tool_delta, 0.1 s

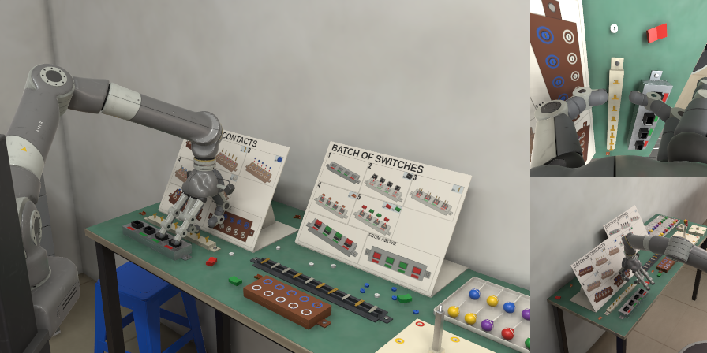R -175 707 1501, -5 100 -5, -66 -7 -74, 33, tips 0 -29 157, 30 125 157, 0 27 160, -30 124 157. Base. Camera 760, 0 35 94, 100 1 0

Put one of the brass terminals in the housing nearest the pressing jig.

R506497501500500503501t500500500i500500500m500501500r500500500 B500500500
